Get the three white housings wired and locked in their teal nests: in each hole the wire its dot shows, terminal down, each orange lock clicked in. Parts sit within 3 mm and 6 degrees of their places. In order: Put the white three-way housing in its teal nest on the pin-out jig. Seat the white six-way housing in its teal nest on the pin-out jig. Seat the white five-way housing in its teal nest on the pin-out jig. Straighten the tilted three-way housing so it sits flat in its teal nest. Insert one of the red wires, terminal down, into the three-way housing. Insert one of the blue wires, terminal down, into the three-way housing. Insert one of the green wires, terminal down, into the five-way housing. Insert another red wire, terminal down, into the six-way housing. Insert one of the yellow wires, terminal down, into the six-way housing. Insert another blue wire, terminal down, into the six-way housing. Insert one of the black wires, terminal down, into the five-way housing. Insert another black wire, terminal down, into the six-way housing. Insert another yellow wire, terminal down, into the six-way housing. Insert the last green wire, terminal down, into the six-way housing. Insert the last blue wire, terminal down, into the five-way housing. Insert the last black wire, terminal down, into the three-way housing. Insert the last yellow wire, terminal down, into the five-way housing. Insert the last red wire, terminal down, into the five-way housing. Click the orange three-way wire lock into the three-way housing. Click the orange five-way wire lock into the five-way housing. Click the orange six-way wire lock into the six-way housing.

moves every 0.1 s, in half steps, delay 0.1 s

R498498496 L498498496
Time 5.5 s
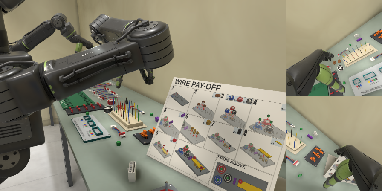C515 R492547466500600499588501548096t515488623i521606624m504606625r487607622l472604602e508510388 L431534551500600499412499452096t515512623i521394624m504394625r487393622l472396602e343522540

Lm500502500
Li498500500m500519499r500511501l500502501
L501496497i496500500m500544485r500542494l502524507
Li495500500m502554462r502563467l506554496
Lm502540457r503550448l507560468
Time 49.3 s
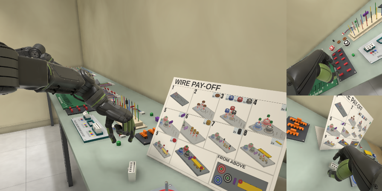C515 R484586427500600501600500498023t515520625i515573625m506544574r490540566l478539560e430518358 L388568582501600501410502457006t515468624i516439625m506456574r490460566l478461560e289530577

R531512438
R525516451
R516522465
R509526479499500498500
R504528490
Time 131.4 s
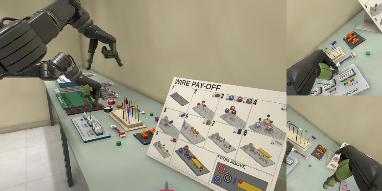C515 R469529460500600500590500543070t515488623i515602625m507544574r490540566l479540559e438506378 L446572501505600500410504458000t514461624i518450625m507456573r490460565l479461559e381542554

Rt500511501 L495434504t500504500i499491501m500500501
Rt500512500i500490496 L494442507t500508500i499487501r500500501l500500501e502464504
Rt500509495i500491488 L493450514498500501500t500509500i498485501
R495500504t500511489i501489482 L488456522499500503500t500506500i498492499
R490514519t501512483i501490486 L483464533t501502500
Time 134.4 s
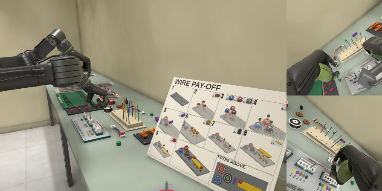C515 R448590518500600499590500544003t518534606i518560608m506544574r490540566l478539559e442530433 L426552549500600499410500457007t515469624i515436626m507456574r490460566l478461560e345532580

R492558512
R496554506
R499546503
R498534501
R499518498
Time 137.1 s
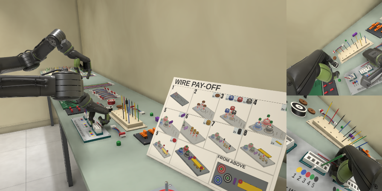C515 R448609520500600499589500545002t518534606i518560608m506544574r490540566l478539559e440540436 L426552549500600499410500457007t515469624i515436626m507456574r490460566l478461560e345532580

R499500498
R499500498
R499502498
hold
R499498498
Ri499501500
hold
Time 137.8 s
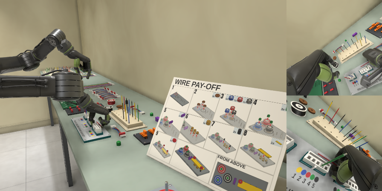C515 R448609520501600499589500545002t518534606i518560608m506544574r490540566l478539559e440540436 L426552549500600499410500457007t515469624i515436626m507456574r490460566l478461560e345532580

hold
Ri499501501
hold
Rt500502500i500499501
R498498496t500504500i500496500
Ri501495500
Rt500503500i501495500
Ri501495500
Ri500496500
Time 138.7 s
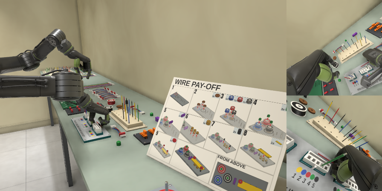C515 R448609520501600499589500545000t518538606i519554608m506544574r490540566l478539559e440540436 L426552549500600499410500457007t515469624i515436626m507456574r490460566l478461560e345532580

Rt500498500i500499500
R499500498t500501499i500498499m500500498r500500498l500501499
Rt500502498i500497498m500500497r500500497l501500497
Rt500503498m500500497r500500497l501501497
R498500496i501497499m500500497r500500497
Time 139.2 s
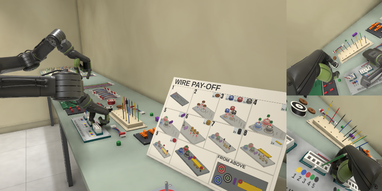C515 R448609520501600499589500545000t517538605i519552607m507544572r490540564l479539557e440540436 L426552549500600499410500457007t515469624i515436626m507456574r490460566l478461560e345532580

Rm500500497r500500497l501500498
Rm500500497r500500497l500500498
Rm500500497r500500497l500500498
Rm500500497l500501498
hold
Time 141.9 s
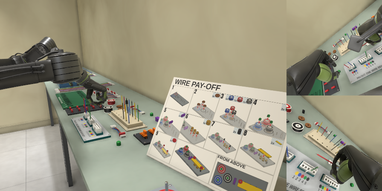C515 R447577520501600499589500545000t518538606i519552608m507545564r490542557l478541552e442523433 L408563553501600500410501457007t515469624i515436626m507456574r490460566l478461560e324536583

R501442497 L457526505501500502500
R501464497 L473514502
R501482497 L487506501
R499492498
hold
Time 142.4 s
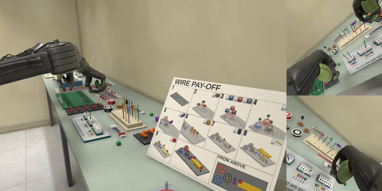C515 R448569520500600499589500545000t518538606i519552608m507545564r490542557l478541552e441518433 L401567554500600500410500457007t515469624i515436626m507456574r490460566l478461560e315536583

hold
R498498496
hold
B500500504
B500500516
B500499533
B499499549
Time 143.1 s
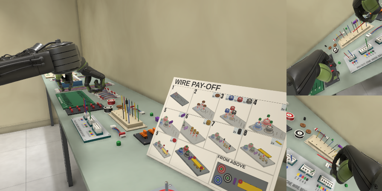C515 R444569525500600499587500550000t518538606i519552608m507545564r490542557l478541552e442518438 L396567557500600500412500452007t515469624i515436626m507456574r490460566l478461560e309536582

B499499560
L497496497 B500499564
B500499563
B499499558
B499499548
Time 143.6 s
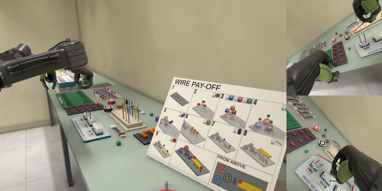C515 R424569548501600499573500569000t518538606i519552608m507545564r490542557l478541552e442518462 L370567568500600500426500433007t515469624i515436626m507456574r490460566l478461560e279536572

B500500534
B500500516
hold
hold
hold
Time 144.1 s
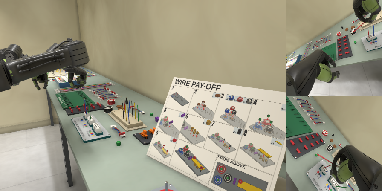C515 R418569553501600499568500573000t518538606i519552608m507545564r490542557l478541552e441518469 L362567569500600500430500429007t515469624i515436626m507456574r490460566l478461560e271536568

hold
hold
R498472496 L518498518
R495448493 L540498540
R487442484503504497500 L551498551
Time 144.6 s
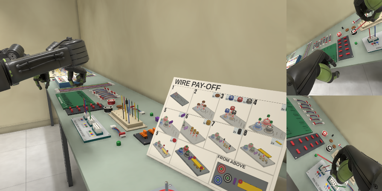C515 R417563553501600500568500573000t518538606i519552608m507545564r490542557l478541552e440515468 L367567574500600500430500429007t515469624i515436626m507456574r490460566l478461560e275537569

R476450477504506494500 L549496551
R476472479504508494500 L538496541
R482504483504508494500 L523496525
R486542486509512490500 L511498511
R490572491512518487500t501502499i501496497 L504498500
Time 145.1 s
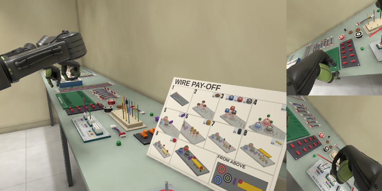C515 R412561549508600505574491567000t518538606i519552608m507545564r490542557l478541552e439512469 L375567584500600500430500429007t515469624i515436626m507456574r490460566l478461560e284539572

R493596492514524481500
R493610494517528478500
R494614496517528478500e463582547
R496610495517526478500e464616538 Le500500500
R498596494513520484500e472620520
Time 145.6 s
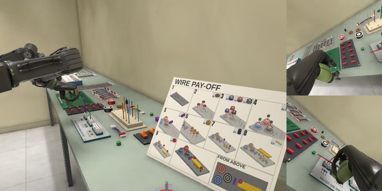C515 R411590548530594514583467544000t518538606i520551607m507545564r490542557l478541552e431532480 L376567584500600500430500429007t515469624i515436626m507456574r490460566l478461560e284539572

R498580496508512493500e480604504
R501556497e491574493
R499534498e494550491
R501514497e496526495
hold
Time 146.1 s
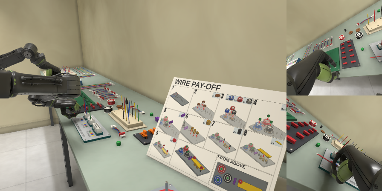C515 R411605548534593516584463539000t518538606i520551607m507545564r490542557l478541552e428550480 L376567584500600500430500429007t515469624i515436626m507456574r490460566l478461560e284539572

hold
hold
R499508498e496512500
R501516497499498498500e495522498
R501512497
R501502497502500499500
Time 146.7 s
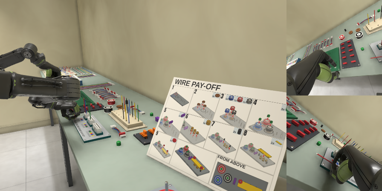C515 R411607548534593515584462540000t518538606i520551607m507545564r490542557l478541552e427553479 L376567584500600500430500429007t515469624i515436626m507456574r490460566l478461560e284539572

R499498498
hold
hold
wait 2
R501500497e497508499
R501502497e498518494
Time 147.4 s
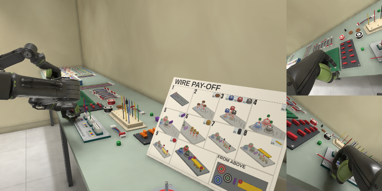C515 R411607548535592516584462539000t518538606i520551607m507545564r490542557l478541552e427554479 L376567584500600500430500429007t515469624i515436626m507456574r490460566l478461560e284539572

R501502497e498520494
Re497514497
R501498497e499496503
hold
hold
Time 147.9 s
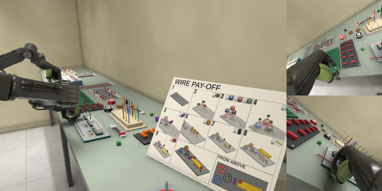C515 R411608548535592516584462539000t518538606i520551607m507545564r490542557l478541552e427556478 L376567584500600500430500429007t515469624i515436626m507456574r490460566l478461560e284539572

Rt499502500
hold
hold
Rt500501500i500498499 L503498497
R501496497t500500499i500499500 L506498498
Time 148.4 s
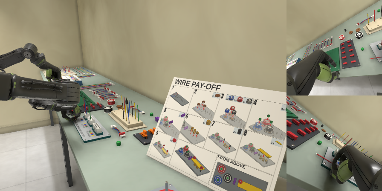C515 R411608548534592516584462539000t518538606i520551607m507545564r490542557l478541552e427556478 L376567584500600500430500429007t515469624i515436626m507456574r490460566l478461560e284539572

Rt500498500i500502500
Rt500496500i500504500
Rt500493501i499511500m500500502r500499501l500500501 L499498498
R498496496t500495501m500499505r500500502
R498488496t500496501i499506500m500499507r500499506l501498505
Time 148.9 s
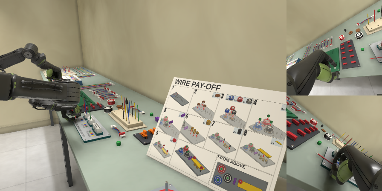C515 R411607548535592516584462539003t518533606i519559607m507544565r490542558l478541552e427555478 L376567584500600500430500429007t515469624i515436626m507456574r490460566l478461560e285539572

R499474498m500500506
R499452498m500500505r500500504l500500503
R501428497r500500502l500500503
R503400497497498503500r500500502l500500502
R501380497496494506500t499500500e522400502
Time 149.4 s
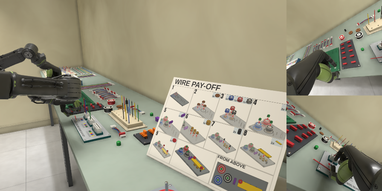C515 R411595548534593516584462540007t518531607i518562608m507544574r490541564l478539558e430546479 L376567584500600500430500429007t515469624i515436626m507456574r490460566l478461560e285539572

R502374495494490507500l501500501e519362499 Le500496500
R504376494493490509500r500499501e514350486
R505386491493490509500i499500500e507368475
R507396491493490509500e506406472
R510404492493490509500
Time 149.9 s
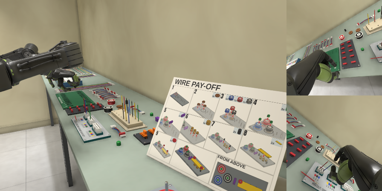C515 R412562547526596513582471549007t517531607i518562608m507544574r490540566l479539560e434512474 L376567584500600500430500429007t515469624i515436626m507456574r490460566l478461560e284538572

R511412491493490509500
R513416488495492509500
R514424486496494506500
R516432485496494506500
R517440484496494506500e506468472
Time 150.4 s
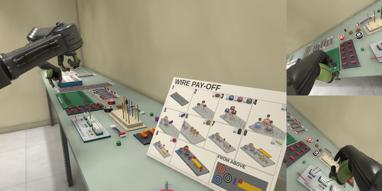C515 R415542545518598510580480556007t517531607i518562608m507544574r490540566l479539560e436503468 L376567584500600500430500429007t515469624i515436626m507456574r490460566l478461560e284539572

R520448481497494503500e504462468
R521456478497494503500e509472468
R524466475498496505500
R526478474498496505500
R535486469497496503500
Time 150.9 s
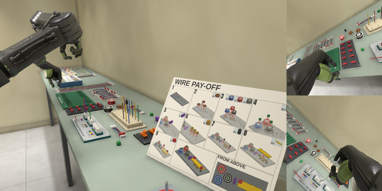C515 R421528539512599507578486561007t517531607i518562608m507544574r490540566l479539560e440495457 L376567584500600500430500429007t515469624i515436626m507456574r490460566l478461560e284539572

R547494457495494504500
R567496436495492509500
R584498420494490511500
R594498412493488509500
R596498411493488509500
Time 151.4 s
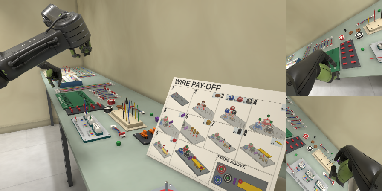C515 R438528524504600503574495567007t517531607i518562608m507544574r490540566l479539560e452501436 L376567584500600500430500429007t515469624i515436626m507456574r490460566l478461560e284539572

R584498420494492507500
R570500433
R549504452498500501500
R531506470
R514502486
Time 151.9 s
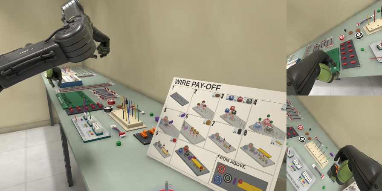C515 R457528506500600500571500571007t517531607i518562608m507544574r490540566l479539560e457508418 L376567584500600500430500429007t515469624i515436626m507456574r490460566l478461560e284539572

hold
hold
R497498499
hold
hold
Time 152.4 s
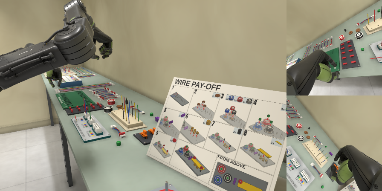C515 R458529505500600499571501571007t517531607i518562608m507544574r490540566l479539560e457508418 L376567584500600500430500429007t515469624i515436626m507456574r490460566l478461560e284539572

R497500499
hold
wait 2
B500497496
B498489483
R500498496 B496477465
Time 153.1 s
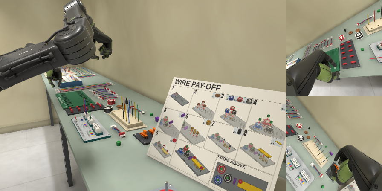C515 R459529504500600499571501570007t517531607i518562608m507544574r490540566l479539560e457508414 L378567583501600500429500429007t515469624i515436626m507456574r490460566l478461560e288539571

B494467450
B492460441
B491457437
B492459439
B493464446
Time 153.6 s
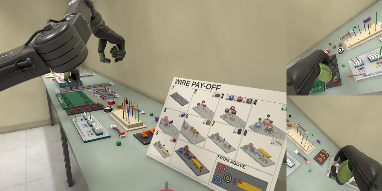C515 R479529458499600500584501554007t517531607i518562608m507544574r490540566l479539560e458508369 L416567553500600500416500446007t515469624i515436626m507456574r490460566l478461560e327539560

B495473459
B497485476
hold
hold
hold
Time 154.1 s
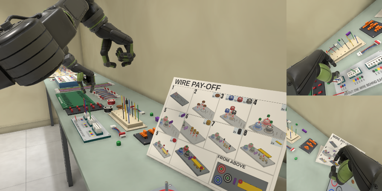C515 R484529435500600500589500545007t517531607i518562608m507544574r490540566l479539560e455508354 L432567536500600500411500455007t515469624i515436626m507456574r490460566l478461560e340539554

hold
hold
hold
hold
hold
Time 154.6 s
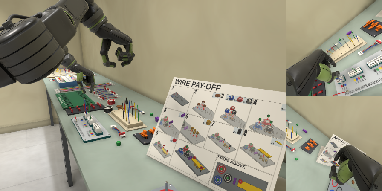C515 R484529435500600500589501545007t517531607i518562608m507544574r490540566l479539560e455508353 L432567536500600500411500455007t515469624i515436626m507456574r490460566l478461560e340539554

hold
L474498521
L447498545497500499500
L425498570482504492500
L414498580467508488500
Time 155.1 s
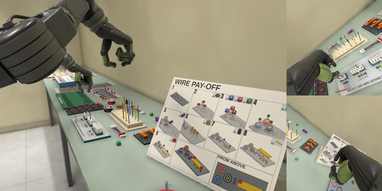C515 R484529436500600499589501545007t517531607i518562608m507544574r490540566l479539560e455508353 L426567541500600499411500455007t515469624i515436626m507456574r490460566l478461560e333538555

L424498572467508488500
L446500552474506489500
L465512536479504491500
L476524525483504494500
L480540519483504494500
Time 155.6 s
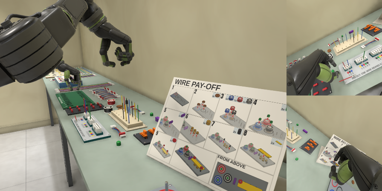C515 R484529436500600499589501545007t517531607i518562608m507544574r490540566l479539560e455508353 L409569558510595471408497461007t515469624i515436626m507456574r490460566l479461560e307533550

L483552516477504492500
L486566512472506490500
L487580512472506490500
L492586507477506490500
L497584503482504492500
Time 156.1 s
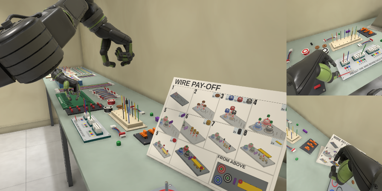C515 R484529436500600499589501545007t517531607i518562608m507544574r490540566l479539560e455508353 L405587562515584449406496466007t515469624i515436626m507456574r490460566l479461560e307536550

L497566499490502496500
L498542496
L498518496
hold
hold
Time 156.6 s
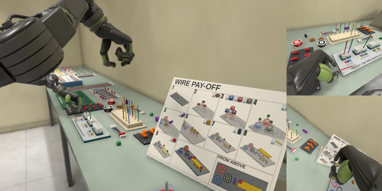C515 R484529436500600499589501545007t517531607i518562608m507544574r490540566l479539560e455508353 L405601562516580443405496468007t515469624i515436626m507456574r490460566l479461560e309540551

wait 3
L499496498
hold
hold
L501510497
L502524495501500502500
L502526495
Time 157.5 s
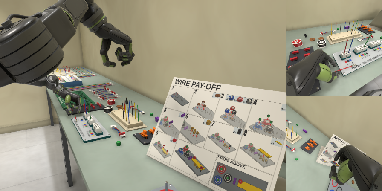C515 R484529436500600499589501545007t517531607i518562608m507544574r490540566l479539560e455508353 L406603562516580443405496468007t515469624i515436626m507456574r490460566l479461560e310541551

L500518496
hold
hold
hold
L499500498t500496500i500505500
hold
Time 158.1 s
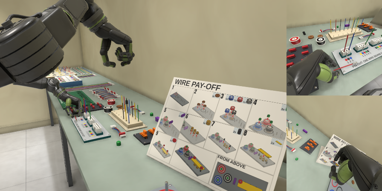C515 R484529436500600499589501545007t517531607i518562608m507544574r490540566l479539560e455508353 L406606561516581443405496468007t515468624i515437626m507456574r490460566l479461560e311542551

Lt500496500i501505500
Lt500496500i501505500
Lt500496500i501505500
Lt500496500i501506499
Lt500496500
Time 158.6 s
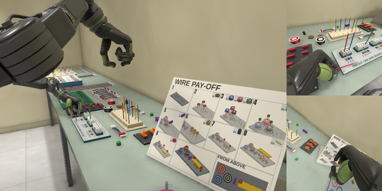C515 R484529436500600499589501545007t517531607i518562608m507544574r490540566l479539560e455508353 L406606561516581443405496468000t515462624i516445626m507456574r490460566l479461560e311542551

Lt500499499
L499494498t500497499i500503499m500500499r500500498l500500498
L499478498m500500498r500500497
L499458498i500504499m500500497l501500498
L498442496l501500498
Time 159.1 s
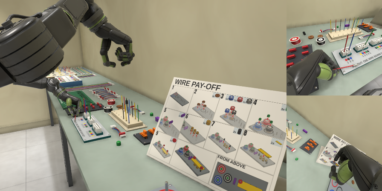C515 R484529436500600499589501545007t517531607i518562608m507544574r490540566l479539560e455508353 L406603561516581443405496468000t515461624i516446626m507456572r490460564l478461558e310540551

L498436496501500502500
L498440496513500505500
L500454494528500510500
L501464491538500515500
L503470490544500517500
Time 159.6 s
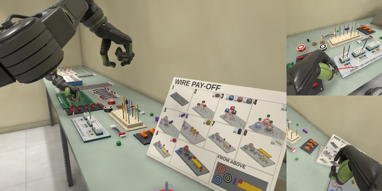C515 R484529436500600499589501545007t517531607i518562608m507544574r490540566l479539560e455508353 L405590561511589455406495467000t515462625i516447626m507456571r490460563l479461557e306535550

L503474490546500518500
L503476490549500519500
L503478492548500517500
L503478492546500518500
L503480490547500520500e531504511
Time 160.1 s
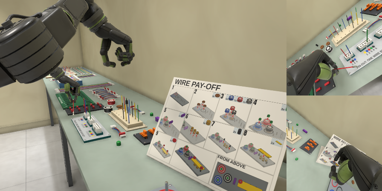C515 R484529436500600499589501545007t517531607i518562608m507544574r490540566l479539560e455508353 L406584561495600498406495465000t515462625i516447626m507456571r490460563l479461557e309535551

L501480491549500519500
L501480493548500517500
L503482490546500518500
L503482490547500520500
L501482491547500520500
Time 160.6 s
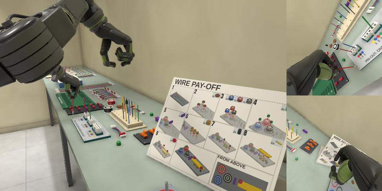C515 R484529436500600499589501545007t517531607i518562608m507544574r490540566l479539560e455508353 L406579561479589542407496463000t515462625i516447626m507456571r490460563l479461557e321539554

L501482493548500517500
L501482493546500518500
L501480493538500515500
L500480496528498510500
L498486496516498507500
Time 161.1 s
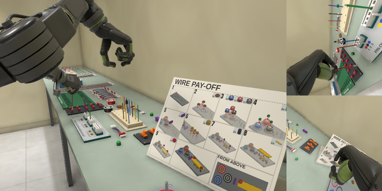C515 R484529436500600499589501545007t517531607i518562608m507544574r490540566l479539560e455508353 L406573560468561572408498461000t515462625i516447626m507456571r490460563l479461557e333543554

Le509496501
hold
hold
hold
hold
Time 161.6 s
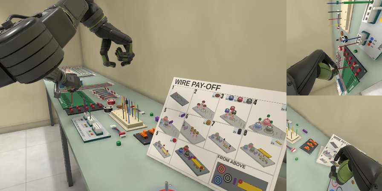C515 R484529436500600499589501545007t517531607i518562608m507544574r490540566l479539560e455508353 L406572560467557575408498461000t515462625i516447626m507456571r490460563l479461557e334542554

L497500499
L498500501
hold
hold
hold
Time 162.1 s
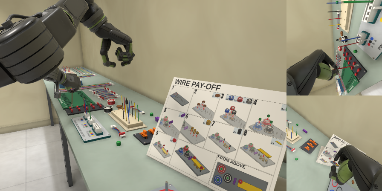C515 R484529436500600499589501545007t517531607i518562608m507544574r490540566l479539560e455508353 L406572561467557575408498461000t515462625i516447626m507456571r490460563l479461557e334543554

L494494491
L495492483
L511492459
L526496437501500497500e565510495
L529498434e571490495
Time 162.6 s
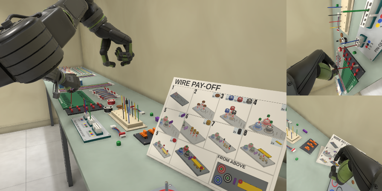C515 R483529436500600499589501545007t517531607i518562608m507544574r490540566l479539560e455508353 L408571553467558575408499461000t515462625i516447626m507456571r490460563l479461557e341544554

L526498442499500498500e568448496
L523496450498500496500e563416496
Re501502502 L524496443498500496500e573408483
L531496427498500496500e592408467
L539496415500500494500e606412448
